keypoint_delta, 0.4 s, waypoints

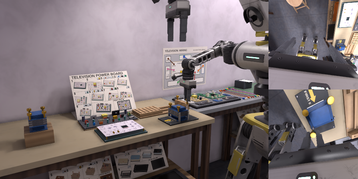R 311 352 1300, 0 100 0, -29 0 96, 19. L 152 -3 834, 0 100 0, -19 0 98, 110. Base. Camera 489, 0 22 98, 100 2 0

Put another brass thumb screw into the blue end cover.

R500510500498500508503500492 L500500500
